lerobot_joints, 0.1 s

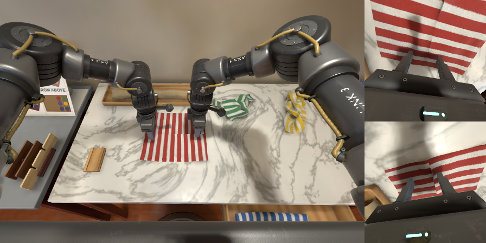R joints 93 2 -125 83 -55 7 84, 528 -64 851, 0 0 -100, -100 2 0, 60. L joints 91 13 -122 92 -59 0 78, 515 131 848, 0 0 -100, -100 2 0, 60. Torso joints 777. Base. Head 0 54. Camera 123 0 1463, 58 0 -81, 0 -100 0
{"right_j1.pos": 92.8, "right_j2.pos": 1.9, "right_j3.pos": -125.0, "right_j4.pos": 83.5, "right_j5.pos": -55.3, "right_j6.pos": 6.7, "right_j7.pos": 83.7, "right_grip.pos": 54, "left_j1.pos": 91.2, "left_j2.pos": 12.9, "left_j3.pos": -121.5, "left_j4.pos": 91.9, "left_j5.pos": -58.7, "left_j6.pos": 0.0, "left_j7.pos": 77.8, "left_grip.pos": 55, "t1.pos": 777.4, "forward.pos": 0.0, "left.pos": 0.0, "turn_left.pos": 0.0, "pan.pos": 0.1, "tilt.pos": 54.4}

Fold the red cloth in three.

{"right_j1.pos": 92.6, "right_j2.pos": 1.8, "right_j3.pos": -125.2, "right_j4.pos": 82.4, "right_j5.pos": -55.2, "right_j6.pos": 7.1, "right_j7.pos": 83.0, "right_grip.pos": 54, "left_j1.pos": 91.1, "left_j2.pos": 12.4, "left_j3.pos": -121.5, "left_j4.pos": 90.0, "left_j5.pos": -58.6, "left_j6.pos": 0.9, "left_j7.pos": 76.6, "left_grip.pos": 55, "t1.pos": 777.4, "forward.pos": 0.0, "left.pos": 0.0, "turn_left.pos": 0.0, "pan.pos": 0.2, "tilt.pos": 54.4}
